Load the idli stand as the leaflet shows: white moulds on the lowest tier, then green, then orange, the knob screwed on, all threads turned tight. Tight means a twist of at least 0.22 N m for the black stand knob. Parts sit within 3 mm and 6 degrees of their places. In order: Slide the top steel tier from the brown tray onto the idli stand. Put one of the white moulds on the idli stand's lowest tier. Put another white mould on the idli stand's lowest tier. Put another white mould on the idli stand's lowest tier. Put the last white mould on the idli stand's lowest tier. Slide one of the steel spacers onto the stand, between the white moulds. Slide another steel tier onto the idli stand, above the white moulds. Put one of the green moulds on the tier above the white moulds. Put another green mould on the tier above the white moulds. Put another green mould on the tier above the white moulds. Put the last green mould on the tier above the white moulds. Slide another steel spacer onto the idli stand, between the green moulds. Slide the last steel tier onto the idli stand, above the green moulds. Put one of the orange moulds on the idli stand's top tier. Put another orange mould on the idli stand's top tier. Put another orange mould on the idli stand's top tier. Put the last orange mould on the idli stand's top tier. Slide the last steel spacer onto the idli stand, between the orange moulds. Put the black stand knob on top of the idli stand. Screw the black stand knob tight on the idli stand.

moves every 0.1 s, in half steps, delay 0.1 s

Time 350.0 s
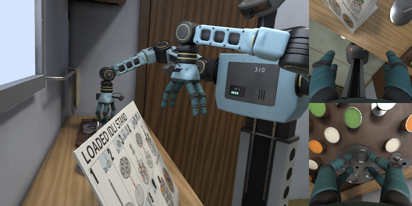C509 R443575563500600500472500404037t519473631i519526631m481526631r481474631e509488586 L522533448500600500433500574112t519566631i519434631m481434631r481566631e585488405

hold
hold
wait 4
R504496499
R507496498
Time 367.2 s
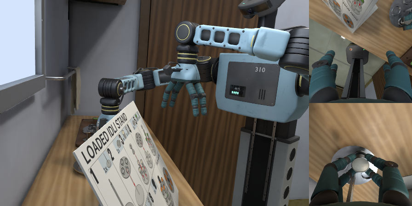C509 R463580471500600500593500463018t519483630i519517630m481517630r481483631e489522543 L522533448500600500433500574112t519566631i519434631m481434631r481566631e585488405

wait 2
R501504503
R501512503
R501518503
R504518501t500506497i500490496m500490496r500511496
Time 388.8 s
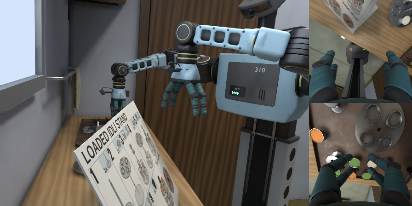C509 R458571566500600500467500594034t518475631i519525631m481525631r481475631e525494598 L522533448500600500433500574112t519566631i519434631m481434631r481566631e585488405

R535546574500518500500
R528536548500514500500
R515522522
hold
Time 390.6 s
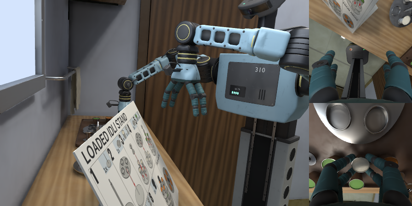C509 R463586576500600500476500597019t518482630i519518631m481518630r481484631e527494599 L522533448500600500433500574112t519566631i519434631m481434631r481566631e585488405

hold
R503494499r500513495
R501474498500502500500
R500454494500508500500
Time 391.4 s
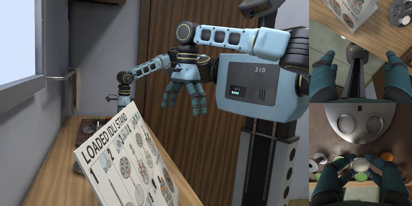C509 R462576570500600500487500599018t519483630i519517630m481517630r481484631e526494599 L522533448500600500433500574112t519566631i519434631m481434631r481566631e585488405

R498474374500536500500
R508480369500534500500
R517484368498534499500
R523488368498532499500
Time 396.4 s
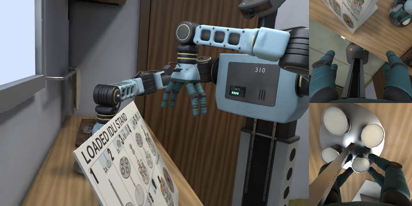C509 R462583455500600500595500532034t519475631i519525631m481525631r481475631e490524526 L522533448500600500433500574112t519566631i519434631m481434631r481566631e585488405

R493420495498502499500t500491500i500509500m500510500r500491500
R484412498494504498500
R471426522489506496500
R459448556483508494500i500503500
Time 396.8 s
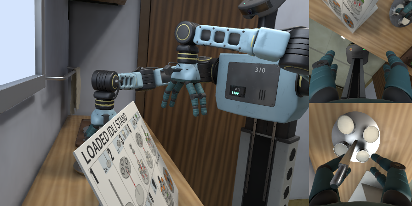C509 R459569455501600497595500530051t519466631i519533631m481534631r481467631e488519527 L522533448500600500433500574112t519566631i519434631m481434631r481566631e585488405

R455476592477510494500
R453494615475512493500r500499500
R455504626473514493500
R456510629473514493500
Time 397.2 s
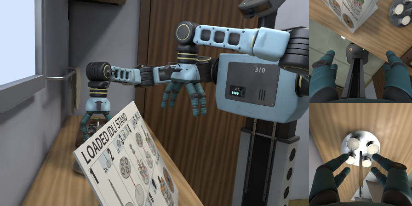C509 R452566470503599484597501525052t519466631i519534631m481534631r481466631e488519542 L522533448500600500433500574112t519566631i519434631m481434631r481566631e585488405

R458512630473514493500
R460514630472514494500
R460514630470514496500
R460516630470514496500
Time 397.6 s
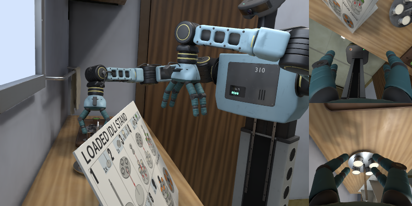C509 R444569492505594467599500516052t519466631i519534631m481534631r481466631e493517564 L522533448500600500433500574112t519566631i519434631m481434631r481566631e585488405

R458516630468516495500
R457514627467516497500
R455512622465518498500
R455508614464518500500
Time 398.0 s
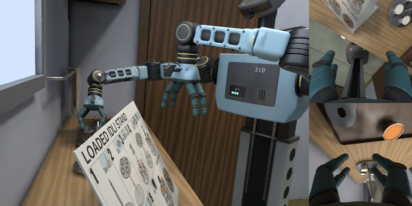C509 R435572517503584446600500506053t519466631i519534631m481534631r481466631e501511580 L522533448500600500433500574112t519566631i519434631m481434631r481566631e585488405

R462506588470516500500
R472504562477512500500
R487502531
hold
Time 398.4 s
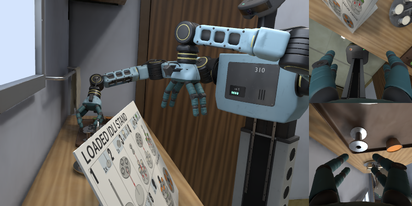C509 R429573529499575434600500499053t519466631i519534631m481534631r481466631e502511581 L522533448500600500433500574112t519566631i519434631m481434631r481566631e585488405

R502498501
R504498499499500502500
hold
hold
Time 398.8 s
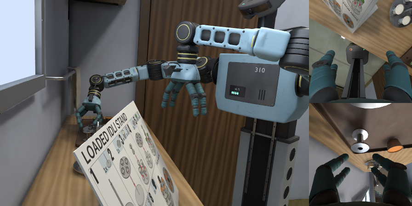C509 R429573530499574433600500498053t519466631i519534631m481534631r481466631e503511581 L522533448500600500433500574112t519566631i519434631m481434631r481566631e585488405

hold
R502512501
R500524500
R500530500
R502524501
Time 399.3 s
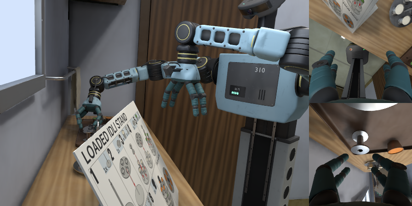C509 R429576530499574433600500498053t519466631i519534631m481534631r481466631e502513580 L522533448500600500433500574112t519566631i519434631m481434631r481566631e585488405

R504514499
hold
hold
Rt500505500i500495500m500495500r500505500
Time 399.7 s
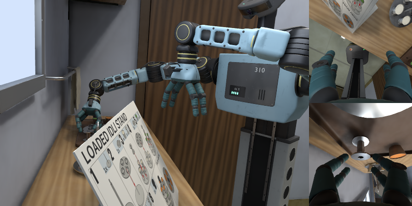C509 R429579530499574433600500498053t519466631i519534631m481534631r481466631e502513580 L522533448500600500433500574112t519566631i519434631m481434631r481566631e585488405

hold
Rt500505500m500495500r500505500
Rt500505500i500495500m500495500r500505500
Rt500504500i500495500m500495500r500505500
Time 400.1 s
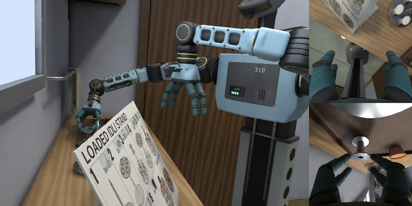C509 R429579530499574433600500498043t519471631i519530631m481530631r481470631e502513580 L522533448500600500433500574112t519566631i519434631m481434631r481566631e585488405

Rt500501500i500498500m500499500r500501500
Rt500503499i500495499m500495499r500504499
Rt500506498i500492498m500493498r500507498
hold
Rt500506499i500491499m500494499r500506499
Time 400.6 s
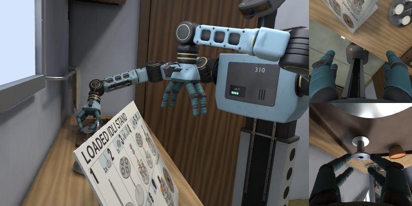C509 R429579530499574433600500498039t519473631i519528631m481523630r481477630e502513580 L522533448500600500433500574112t519566631i519434631m481434631r481566631e585488405

hold
Ri500490498
hold
hold
R503474499t500505499i500493498m500502500r500498500
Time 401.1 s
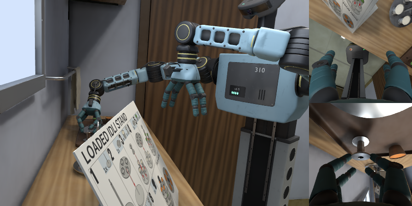C509 R429579530499574433600500498038t519473631i519528631m481518629r481481629e502513580 L522533448500600500433500574112t519566631i519434631m481434631r481566631e585488405

R503452497i500493499r500498501
R506434477i500494499r500498501
R509432450i500492498
R515434416500500500500i500491498m500499500r500501500
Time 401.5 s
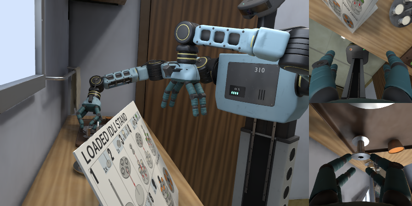C509 R429573529498574433600500498039t519473631i519528631m481520629r481480630e503511581 L522533448500600500433500574112t519566631i519434631m481434631r481566631e585488405

R518434394t500506499r500502499
R524430383i500491498
R529426383
R534424387
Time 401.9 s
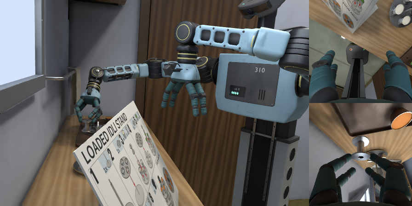C509 R432560509498575433600500498038t519474631i519528631m481519629r481481629e501510580 L522533448500600500433500574112t519566631i519434631m481434631r481566631e585488405

R538422388t500505499i500492498m500501500r500499500
R543422390e477502469
R550424390498502499500e474502461
R554428390
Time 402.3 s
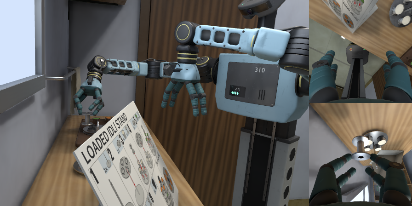C509 R437548492498575433600500498039t519473631i519528631m481520629r481481629e499511576 L522533448500600500433500574112t519566631i519434631m481434631r481566631e585488405

R560438390i500491498m500499500
R564450391500500500500t499506499r500501500
R564466397
R553484417m500499500
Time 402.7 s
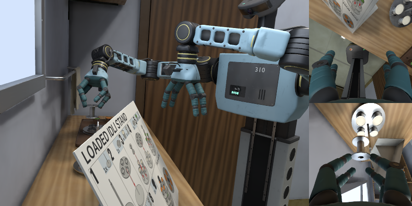C509 R448536470498575433600500497039t519474631i519528631m481519629r481481629e493513566 L522533448500600500433500574112t519566631i519434631m481434631r481566631e585488405

R538498441
R521504469
Rt500504499i500492498m500501500r500499500
R505500498i500493499m500502501r500498501
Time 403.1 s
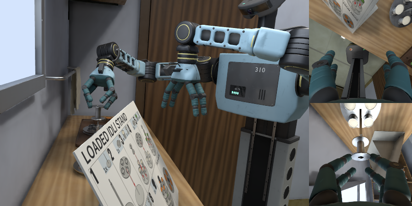C509 R454536461498575433600500497038t518474631i519528631m481519629r481481629e492514562 L522533448500600500433500574112t519566631i519434631m481434631r481566631e585488405

Rm500503501
R504498499m500501500
hold
Ri499492499
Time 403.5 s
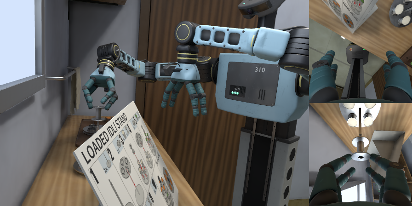C509 R454536460498574433600500497039t518473631i519528631m481521630r481479630e491514562 L522533448500600500433500574112t519566631i519434631m481434631r481566631e585488405

Rt501505499i499492498r500501499
Ri499491498m500499500
Ri499491498
Ri499491498
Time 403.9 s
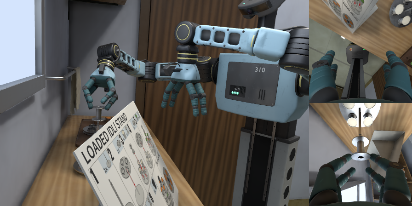C509 R454536460498574433600500497039t519473631i519528631m481520630r481480629e492514562 L522533448500600500433500574112t519566631i519434631m481434631r481566631e585488405

Ri499491498
R502498501503500499500i499491498
R500500500505500498500i499492498
R500508500
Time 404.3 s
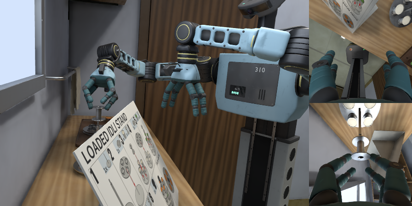C509 R454536460498575434600499497039t519473631i519528631m481519630r481480629e491514561 L522533448500600500433500574112t519566631i519434631m481434631r481566631e585488405

R503518499
R504526499
R504532501
R504542501
